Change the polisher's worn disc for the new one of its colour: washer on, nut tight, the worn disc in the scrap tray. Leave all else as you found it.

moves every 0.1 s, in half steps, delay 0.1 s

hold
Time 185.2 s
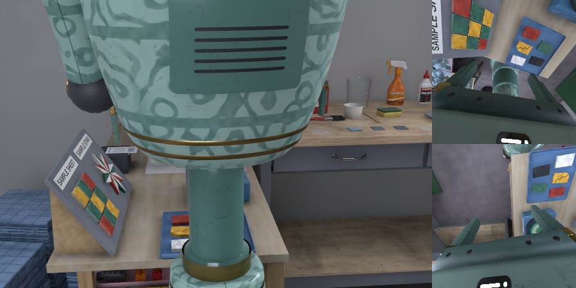C517 R553578559500600499402500480110e541538490 L453586538500600500598500520110e444540466

Le490500502
Le473500504
Le466500506
L498498499
hold
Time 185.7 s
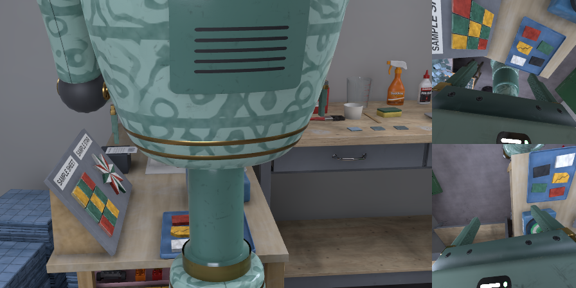C517 R553578559500600499402500480110e541538490 L453586538500600500598500520110e439540467

hold
hold
Re515504497
Re532506496
Re537506497
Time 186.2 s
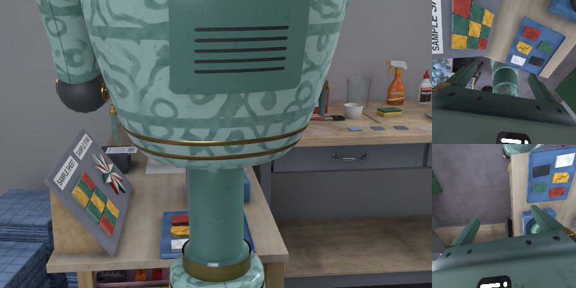C517 R553578559500600499402500480110e544539490 L453586538500600500598500520110e439539467

hold
hold
hold
hold
B499499501
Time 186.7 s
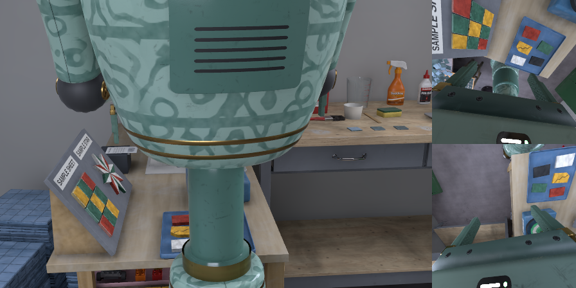C517 R553578559500600499402500480110e547539490 L453586538500600500598500520110e439539467

R501498498 B498497505
R501498498 B496494509
B494490512
B493487515
B491485520
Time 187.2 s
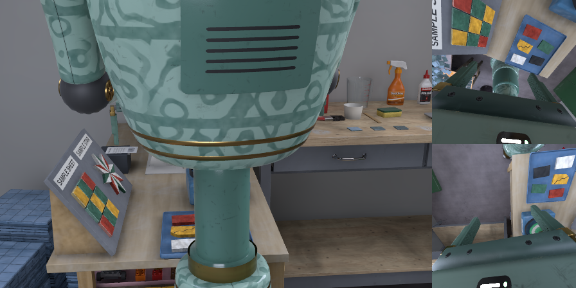C517 R553578560500600499403500476110e550539490 L454586535500600500597500524110e443539463

B489483524
B488480526
B486477529
B485475532
B484473536
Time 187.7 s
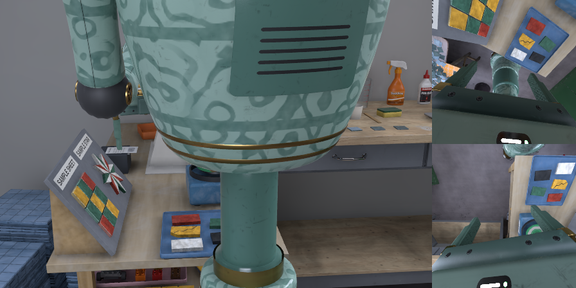C517 R554578560500600499406500466110e558539491 L458586525500600501594500534110e454539453

B483471538
L500500500 B482469540
B481468542
B480465545
B479464547
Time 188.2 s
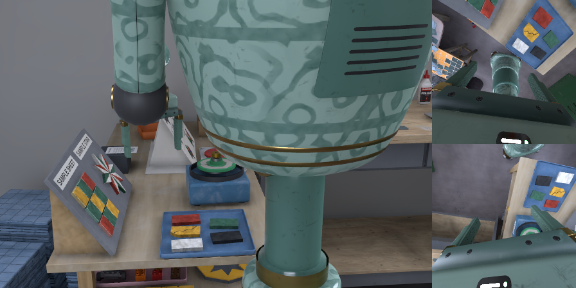C517 R554578562500600499413500451110e569539494 L465586512500600501588500548110e473539440

B479463548
B479462548
B478462549
B478462550
B478461550
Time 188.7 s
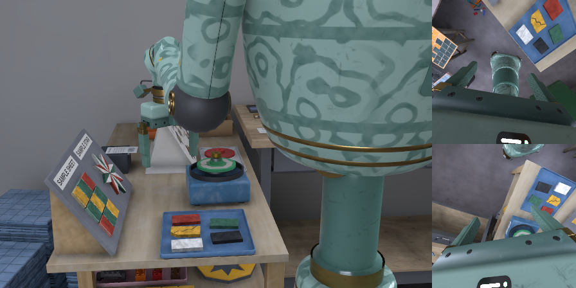C517 R555578564500600499423500436110e582539500 L477586498500600501577500564110e498539428

B477460550
B478462550
B479463549
B478462548
B478463547
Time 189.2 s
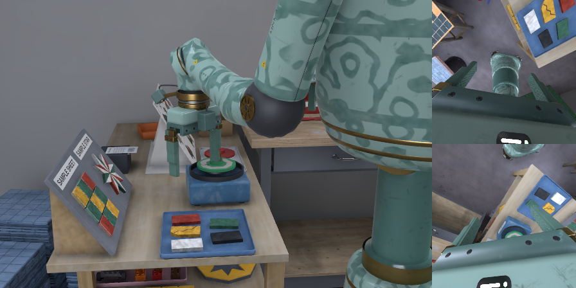C517 R555578566501600500437500422110e594539508 L491586486500600501563499578110e525539422

B480465545
B481466544
B481468542
B482470540
B483471537
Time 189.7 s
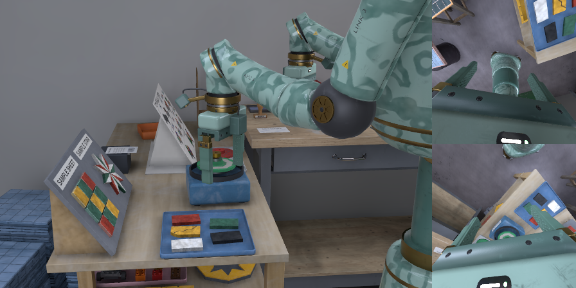C517 R555578568501600500451500413110e603539517 L505586478500600501549500587110e549539421

B485473534
B486476531
B487478529
B488481525
B490483522
